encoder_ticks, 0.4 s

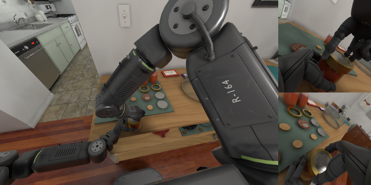R joints 129 -7 -129 113 115 -78 172, 375 -35 859, 0 0 -100, 23 -97 0, 67, tips 12 0 105, 21 80 105, 5 80 105, -9 36 47, -18 35 42. L joints 48 47 -98 131 144 44 -13, 375 -32 809, 10 -95 -29, -99 -11 1, 66, tips 11 -1 105, 18 -81 107, 3 -78 106, -12 -78 103, -23 -78 91. Torso joints 610. Base. Head -11 45. Camera 133 -14 1282, 69 -14 -71, -19 -98 0
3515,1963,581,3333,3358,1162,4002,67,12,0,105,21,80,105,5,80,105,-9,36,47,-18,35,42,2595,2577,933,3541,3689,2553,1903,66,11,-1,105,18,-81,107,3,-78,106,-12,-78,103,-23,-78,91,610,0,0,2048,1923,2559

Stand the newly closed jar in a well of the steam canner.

3513,1963,580,3327,3365,1160,4004,52,22,38,100,18,60,105,4,63,104,-9,35,47,-18,35,43,2589,2571,934,3541,3685,2572,1900,71,10,3,105,18,-83,106,3,-82,106,-11,-83,104,-23,-82,89,610,0,0,2048,1923,2559
